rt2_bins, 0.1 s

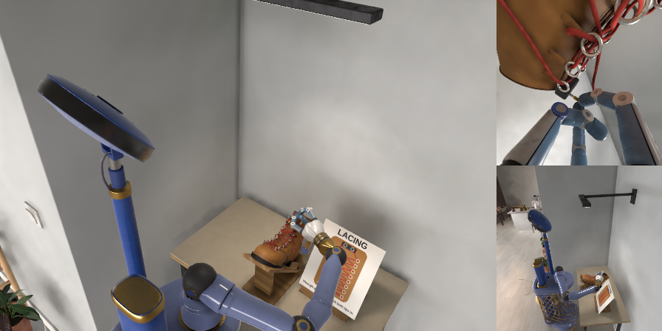R 578 -41 1088, 43 90 -1, -55 27 79, 13, tips 0 27 99, 8 4 133, -8 4 133. Base. Camera -517 -618 2174, 65 50 -57, 62 -79 2

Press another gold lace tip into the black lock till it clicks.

0 129 128 128 128 128 128 255 128 128 128 128 128 128 128 128 128 128 128 128
